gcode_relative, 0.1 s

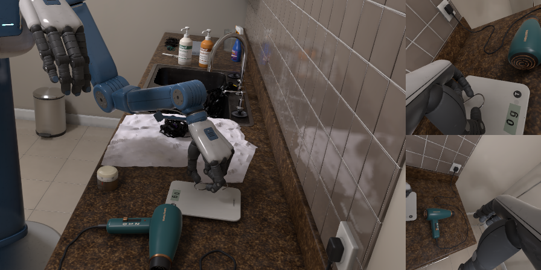R 675 -23 410, 0 0 -100, 100 0 0, 136, tips 21 -15 175, 30 148 177, 6 149 178, -18 150 173, -40 147 146. L 822 327 57, -1 1 -100, -100 1 1, 15, tips 25 -41 154, 25 -91 156, 9 -63 93, -14 -60 84, -31 -57 76. Camera 1529 -447 721, -62 66 -43, 69 72 10

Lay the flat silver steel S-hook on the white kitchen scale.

T1 G91 G1 X0.0 Y-0.2 Z0.0
T2 G91 G1 X1.7 Y-0.8 Z-9.2 A0.0 B0.0 C0.0 S0.0
